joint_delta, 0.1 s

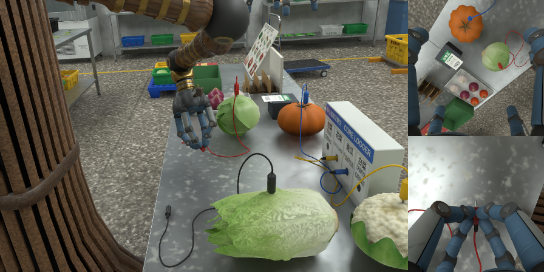R joints -18 74 -114 95 73 -100 -42, 387 143 73, 24 -47 -85, -90 22 -37, 13, tips 0 -15 176, 13 0 175, 3 17 177, -17 -3 177. L joints 62 97 -80 102 99 -98 130, 665 385 456, 0 0 -100, 0 -100 0, 195, tips 0 110 179, 110 0 179, 0 -110 179, -110 0 179. Torso joints 442. Camera 478 -913 571, -7 91 -41, 100 5 -5

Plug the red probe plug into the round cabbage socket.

R520529482520472516424497t500500500i500500500m497497499r503503498
